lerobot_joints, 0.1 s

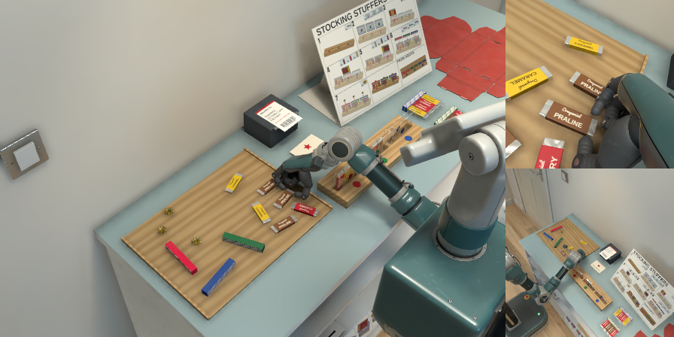R joints 13 23 -1 105 42 -79 8, 538 -177 6, -5 34 -94, 99 15 0, 17, tips 17 24 107, 17 69 107, 7 44 74, -10 40 66, -21 39 60. Torso joints 718. Base. Camera -89 588 1149, 48 -49 -73, -72 -69 -2
{"j1.pos": 13.5, "j2.pos": 22.6, "j3.pos": -0.6, "j4.pos": 104.7, "j5.pos": 41.9, "j6.pos": -79.1, "j7.pos": 7.7, "grip.pos": 18, "thumb_x.pos": 17.3, "thumb_y.pos": 24.4, "thumb_z.pos": 106.5, "index_x.pos": 17.0, "index_y.pos": 68.9, "index_z.pos": 107.4, "middle_x.pos": 6.5, "middle_y.pos": 43.7, "middle_z.pos": 73.8, "ring_x.pos": -9.5, "ring_y.pos": 40.2, "ring_z.pos": 65.8, "little_x.pos": -21.0, "little_y.pos": 39.0, "little_z.pos": 59.6, "t1.pos": 718.0, "forward.pos": 0.0, "left.pos": 0.0, "turn_left.pos": 0.0}

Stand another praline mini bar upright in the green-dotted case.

{"j1.pos": 13.2, "j2.pos": 22.5, "j3.pos": -0.6, "j4.pos": 104.4, "j5.pos": 41.7, "j6.pos": -78.4, "j7.pos": 7.4, "grip.pos": 18, "thumb_x.pos": 17.2, "thumb_y.pos": 24.4, "thumb_z.pos": 106.5, "index_x.pos": 16.8, "index_y.pos": 68.8, "index_z.pos": 107.3, "middle_x.pos": 6.6, "middle_y.pos": 43.7, "middle_z.pos": 73.9, "ring_x.pos": -9.6, "ring_y.pos": 40.3, "ring_z.pos": 65.7, "little_x.pos": -20.8, "little_y.pos": 38.9, "little_z.pos": 59.6, "t1.pos": 718.1, "forward.pos": 0.1, "left.pos": 0.0, "turn_left.pos": 0.0}
